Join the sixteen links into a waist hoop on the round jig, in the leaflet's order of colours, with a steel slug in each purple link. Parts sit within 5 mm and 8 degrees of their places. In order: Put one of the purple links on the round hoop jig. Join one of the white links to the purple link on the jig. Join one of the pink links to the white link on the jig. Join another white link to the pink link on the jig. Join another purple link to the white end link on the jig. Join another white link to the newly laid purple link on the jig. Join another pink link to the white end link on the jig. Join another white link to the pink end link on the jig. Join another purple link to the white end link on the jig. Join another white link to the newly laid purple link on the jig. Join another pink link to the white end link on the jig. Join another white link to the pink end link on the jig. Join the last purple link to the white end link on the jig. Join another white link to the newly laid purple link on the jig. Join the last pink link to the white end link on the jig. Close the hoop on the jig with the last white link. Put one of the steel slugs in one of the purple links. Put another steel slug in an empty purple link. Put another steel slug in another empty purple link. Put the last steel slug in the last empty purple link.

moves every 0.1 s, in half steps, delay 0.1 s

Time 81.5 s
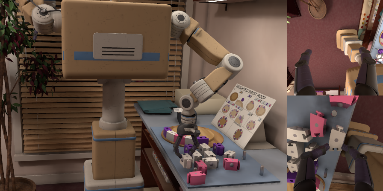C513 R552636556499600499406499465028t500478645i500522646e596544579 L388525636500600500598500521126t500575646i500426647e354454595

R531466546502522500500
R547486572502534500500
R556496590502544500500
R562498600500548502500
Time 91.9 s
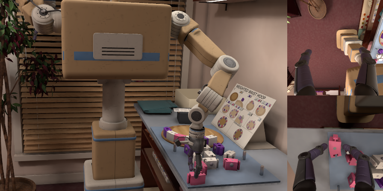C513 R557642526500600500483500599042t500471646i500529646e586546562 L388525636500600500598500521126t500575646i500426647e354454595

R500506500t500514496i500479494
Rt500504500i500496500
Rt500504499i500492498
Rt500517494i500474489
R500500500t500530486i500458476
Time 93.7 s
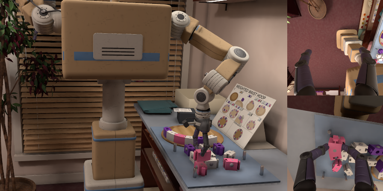C513 R566628547500600499469501595028t500477644i500522645e600537577 L388525636500600500598500521126t500575646i500426647e354454595

R548498612502478500500
R547498610502478502500
R547498610500480502500
R547498608500480500500
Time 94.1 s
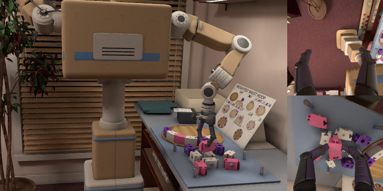C513 R576628572500600500454500589028t500477644i500522645e609526598 L388525637500600500598500521126t500575646i500426647e354454595

R547496608500480500500
R547496610500478500500
R547496610498478500500
R547498606498480500500
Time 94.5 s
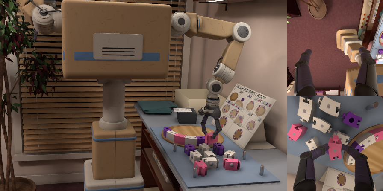C513 R587628596500600500441500581028t500477644i500522645e611511611 L388525637500600500598500521126t500575646i500426647e354454595

R549496608500480500500
R547496606500480500500
R544498602500480500500
R538502587500482500500
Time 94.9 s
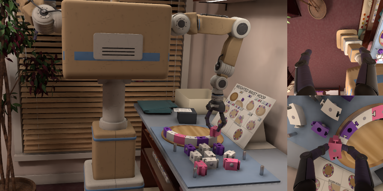C513 R597628620500600500429500571028t500477644i500522645e611503615 L388525637500600500598500521126t500575646i500426647e354454595

R528510566500486500500
R516512540500492498500
R504508516
R498502502
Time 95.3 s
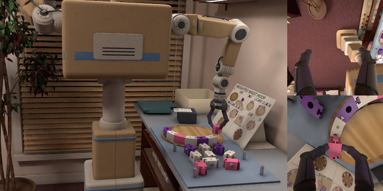C513 R603631633500600500424500564028t500477644i500522645e610507616 L388525637500600500598500521126t500575646i500426647e354454594

hold
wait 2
R499498496
hold
hold
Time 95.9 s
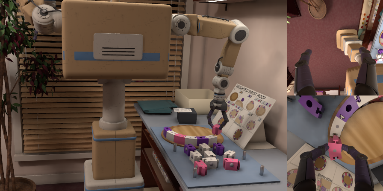C513 R603631633501600500423500564028t500477644i500522645e610508616 L388525637500600500598500521126t500575646i500426647e354454594

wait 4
R498498498
R497500496
R497502494
R499502494
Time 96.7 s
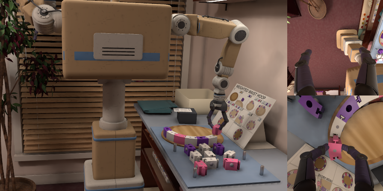C513 R603632633501600500423500564028t500477644i500522645e610508616 L388525637500600500598500521126t500575646i500426647e354454594

R499504496
R497506496
R498508498502500500500
R500506498
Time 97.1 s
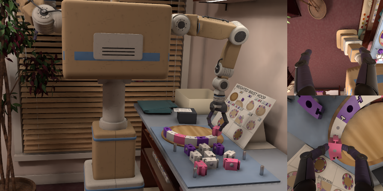C513 R602633632501600500423500564028t500477644i500522645e610510616 L388525637500600500598500521126t500575646i500426647e354454594

R500506498
R498508498
R498508498
R498506498
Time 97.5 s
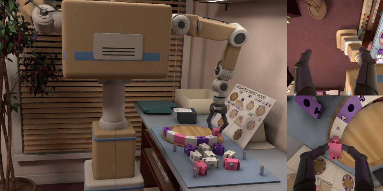C513 R602636632501600501423500564028t500477644i500522645e610512616 L388525637500600500598500521126t500575646i500426647e354454594

R497506496
R499508496500498500500
R500508498
R498506498
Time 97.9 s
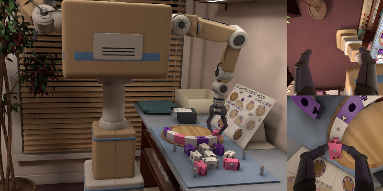C513 R602638632500600501423500564028t500477644i500522645e609514616 L388525637500600500598500521126t500575646i500426647e354454594

R498506498
R500508498
R498508498
R497506496
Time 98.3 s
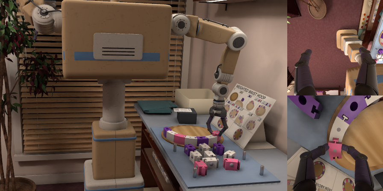C513 R603640632500600500423500564028t500477644i500522645e609517616 L388525637500600500598500521126t500575646i500426647e354454594

R500506498
R500506498
R498504498
hold
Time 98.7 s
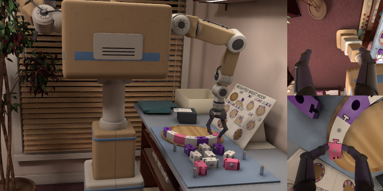C513 R602643632500600500423500564028t500477644i500522645e609519616 L388525637500600500598500521126t500575646i500426647e354454594

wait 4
R497496496
hold
hold
hold
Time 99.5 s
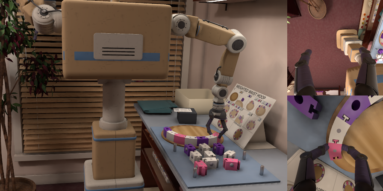C513 R602643632500600501423500564028t500478644i500522645e609519616 L388525637500600500598500521126t500575646i500426647e354454594

Rt500519493i500472489
Rt500502500i500497500
Rt500498500i500502500
Rt500497500i500503500
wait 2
R498488498
R498474498t500499500i500502500
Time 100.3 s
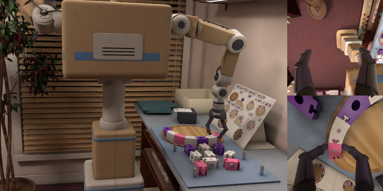C513 R602643632500600500423500564036t500474645i500526646e609519616 L388525637500600500598500521126t500575646i500426647e354454594

R497456492500498500500t500498501
R491440483500490500500t500498501
R480442463500476500500t500498501i500502501
R466466434500458500500
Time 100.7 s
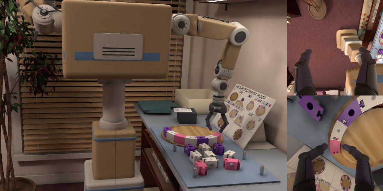C513 R601633630501600501419500559040t500472646i500528646e610510616 L388525637500600500598500521126t500575646i500426647e354454594

R454486412500442500500t500499500
R446494397500432500500
R443498393500430502500
R448502399500434500500
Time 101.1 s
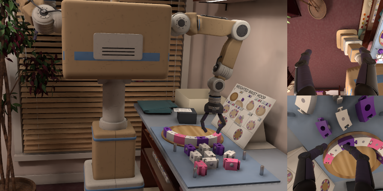C513 R590630610500600500402500518042t500471646i500529647e611506615 L388525637500600500598500521126t500575646i500426647e354454594

R458510422500448500500
R472526448500466500500
R486532472500482500500
R492520489500492500500
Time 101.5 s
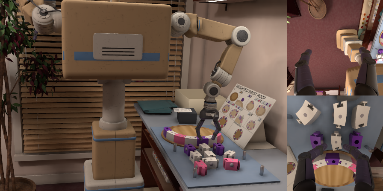C513 R583634596500600500401500485042t500471646i500529647e611515611 L388525637500600500598500521126t500575646i500426647e354454595

R497506496
hold
hold
R500504498
R502512498
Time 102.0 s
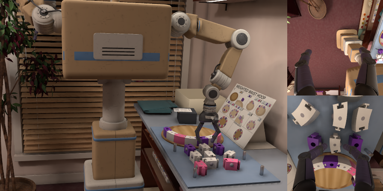C513 R583636595500600500401500483042t500471646i500529647e610518609 L388525637500600500598500521126t500575646i500426647e354454595

R500522498
R500526498
R500526498
R500522498t500505500i500494500
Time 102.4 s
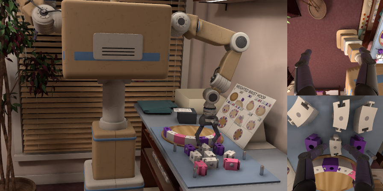C513 R583641595500600500401500483042t500471646i500529647e609522608 L388525637500600500598500521126t500575646i500426647e354454595

R498514498t500510500
R500506498t500505500i500494500e497506507
Ri500499500
Rt500511496i500480493
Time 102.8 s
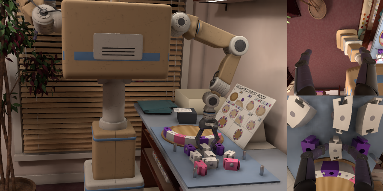C513 R583645595500600500401500483033t500477646i500526647e608525608 L388525637500600500598500521126t500575646i500426647e354454595

Rt500525489i500463482
Rt500533483i500452471
R500496498i500454472
R498484498t500533483i500453472
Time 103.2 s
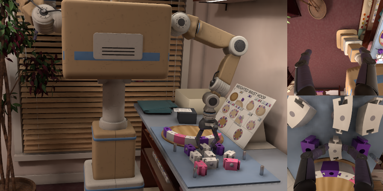C513 R583645595500600500401500483029t500478645i500523646e608525608 L388525637500600500598500521126t500575646i500426647e354454595

R498470498
R499448496
R500430500
R506434513500504500500
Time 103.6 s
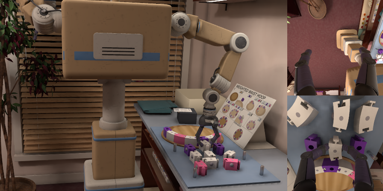C513 R583639595500600500401500483028t500478645i500523646e610520609 L388525637500600500598500521126t500575646i500426647e354454595

R514452528500508500500
R529474554500516502500
R540490577500522502500
R551496593500526500500
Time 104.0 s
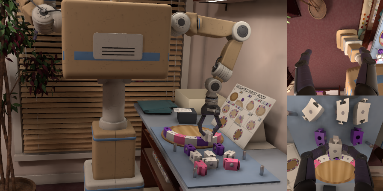C513 R586629602500600500401500489028t500478645i500523646e611508613 L388525637500600500598500521126t500575646i500426647e354454595

R553496597500528500500
R551496595500528500500
R551496597500528500500
R549496596500526498500
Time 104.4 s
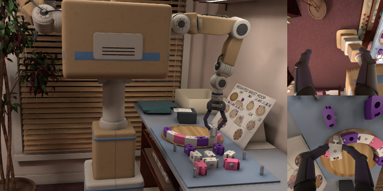C513 R598628623500600500400500510028t500478645i500523646e611504615 L388525637500600500598500521126t500575646i500426647e354454595

R546498586500524498500
R535506568502518500500
R523512543502512500500
R511510521
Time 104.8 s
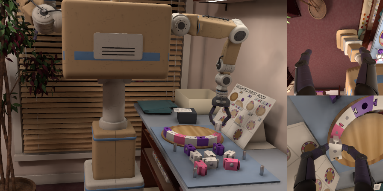C513 R607629641499600500404499527028t500478645i500523646e610509617 L388525637500600500598500521126t500575646i500426647e354454594

R503504506500502498500
R498500498
hold
hold
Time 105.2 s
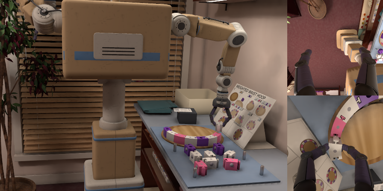C513 R609631645500600500405500530028t500478645i500523646e609512618 L388525637500600500598500521126t500575646i500426647e354454594

hold
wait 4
R500498498502500500500
R500500498
R497502496502500500500
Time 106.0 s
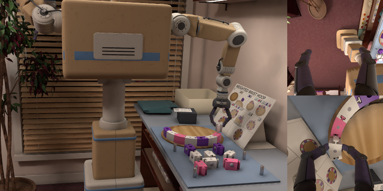C513 R609632644500600501405500530028t500478645i500523646e609512618 L388525637500600500598500521126t500575646i500426647e354454594

R497504496
R497504496502500500500
R499506496
R497508496
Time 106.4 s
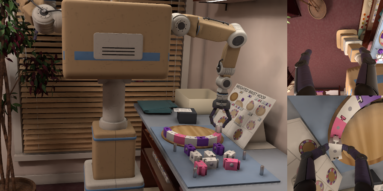C513 R609633644500600502405500530028t500478645i500523646e609513617 L388525637500600500598500521126t500575646i500426647e354454594

R498508498
R500506498
R500506498
R497506496
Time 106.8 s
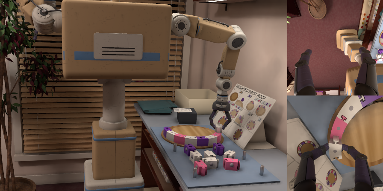C513 R609635644500600502405500530028t500478645i500523646e609515618 L388525637500600500598500521126t500575646i500426647e354454594

R497506496500502500500
R500508498
R500508498
R498506498
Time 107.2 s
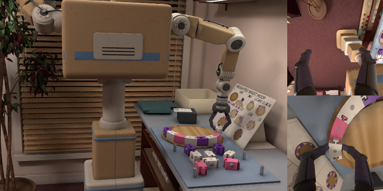C513 R609638644500600501405500531028t500478645i500523646e608517618 L388525637500600500598500521126t500575646i500426647e354454594

R497506496
R500506498
R500508498
R498508498
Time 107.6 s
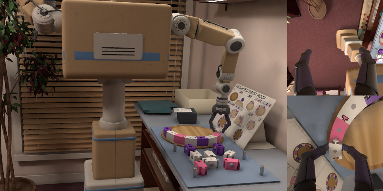C513 R609640644500600501405500531028t500478645i500523646e608519618 L388525637500600500598500521126t500575646i500426647e354454594

R498506498
R498506498
R499506496
R499504496
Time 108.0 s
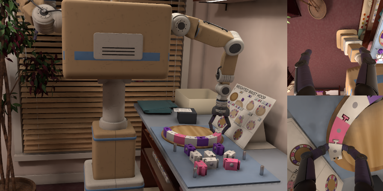C513 R609642644500600502405500531028t500478645i500523646e607522618 L388525637500600500598500521126t500575646i500426647e354454594

R498502498
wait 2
Rt500519493i500471488
Rt500502500i500497500
Rt500498500i500502500
Rt500496500i500503500
Ri500503500
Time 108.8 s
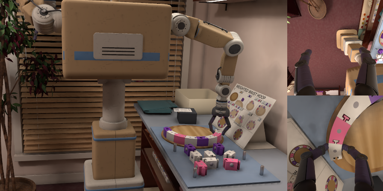C513 R609643644500600501405500531032t500476646i500525647e607523618 L388525637500600500598500521126t500575646i500426647e354454595

hold
Rt500499500i500502500
R499496496t500498500
R499488496
R499474496t500498501i500501500
